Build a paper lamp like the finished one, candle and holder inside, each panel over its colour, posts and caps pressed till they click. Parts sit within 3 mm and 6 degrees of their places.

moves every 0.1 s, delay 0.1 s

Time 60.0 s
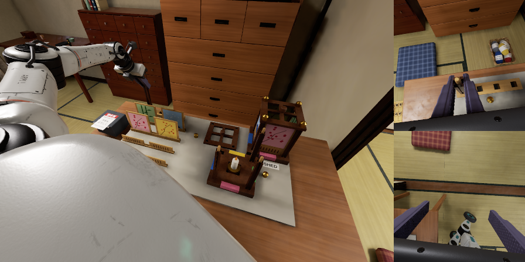C545 R658533184500600500462500408128e598498152 L434607446517584552595500469017e414537337 E546545

L503454497
L508452494
L516455487
L525462480
L532473474
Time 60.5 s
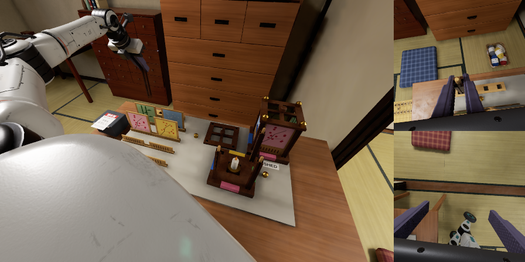C545 R658533184500600500462500408128e598498153 L440582441517583553595500469017e409534334 E546545

L537483470499501500500
L540492467
L541498466
L541501466
L541502466
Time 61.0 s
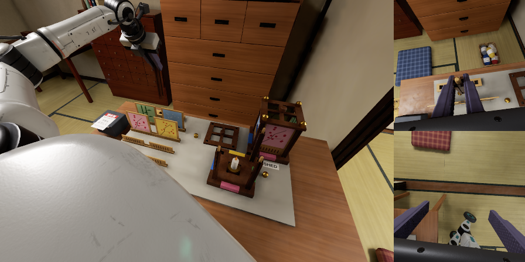C545 R658533184500600500462500408128e598498153 L460575424516583553595501469017e405535330 E546545

L541502467
L541502467
L541502466
L541501466
Re499500500 L541501466e514491510
